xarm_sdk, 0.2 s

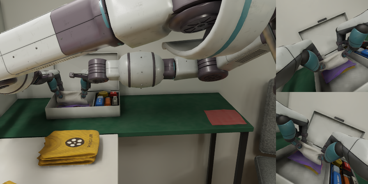R 836 210 79, 40 11 -91, 90 -26 36, 0, tips 22 49 154, 24 68 156, 9 56 79. L 880 310 80, 21 -36 -91, -81 45 -37, 0, tips 20 -46 154, 25 -65 155, 9 -56 78. Base. Camera -345 500 519, 84 -41 -35, -44 -90 -1
right.set_servo_cartesian([836.0, 209.9, 79.0, 158.1, -11.9, 78.8])
right.set_gripper_position(0)
right.move_thumb(21.5, 48.9, 154.1)
right.move_index(24.5, 68.2, 155.8)
right.move_middle(8.7, 56.0, 78.6)
left.set_servo_cartesian([879.6, 310.2, 80.2, -157.9, -11.6, -123.6])
left.set_gripper_position(0)
left.move_thumb(20.5, -46.5, 153.7)
left.move_index(24.9, -64.8, 155.2)
left.move_middle(8.7, -56.0, 78.4)
base.move(0.0, 0.0, 0.0)

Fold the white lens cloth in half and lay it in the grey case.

right.set_servo_cartesian([826.8, 213.7, 75.0, 157.9, -11.4, 78.8])
right.set_gripper_position(4)
right.move_thumb(22.6, 60.6, 150.4)
right.move_index(26.4, 56.4, 152.0)
right.move_middle(8.7, 56.1, 78.6)
left.set_servo_cartesian([870.5, 314.2, 75.2, -157.8, -11.4, -123.1])
left.move_thumb(21.9, -57.3, 150.3)
left.move_index(26.8, -53.7, 151.4)
left.move_middle(8.7, -56.1, 79.0)
base.move(0.2, -0.1, 0.0)
